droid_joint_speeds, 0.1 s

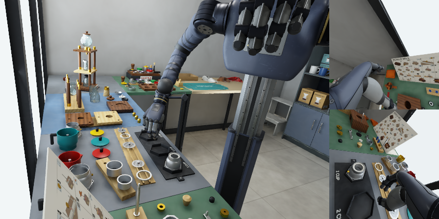R joints -61 36 9 125 19 -27 13, 212 -330 102, 0 1 -100, 99 14 0, 21, tips 15 28 124, 23 65 125, 6 65 125, -10 40 66, -21 39 59. L joints 88 16 -63 84 51 -97 55, 630 39 536, 0 0 -100, -100 0 0, 96, tips 15 12 123, 21 -106 124, 4 -106 125, -13 -107 122, -28 -104 102. Torso joints 899. Base. Camera 949 86 538, -83 -43 -35, -50 86 11

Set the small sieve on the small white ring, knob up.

[-0.27, 0.05, 0.38, -0.36, 0.27, 0.39, 0.15, 0.77, 0.000, 0.000, 0.000, 0.000, 0.000, 0.000, 0.000, 0.000, 0.000, 0.000, 0.000, 0.000, 0.000, 0.000, 0.000, 0.00, 0.00, 0.00, 0.00, 0.00, 0.00, 0.00, 0.00, 0.000, 0.000, 0.000, 0.000, 0.000, 0.000, 0.000, 0.000, 0.000, 0.000, 0.000, 0.000, 0.000, 0.000, 0.000, 0.000, 0.000, 0.000, 0.00]
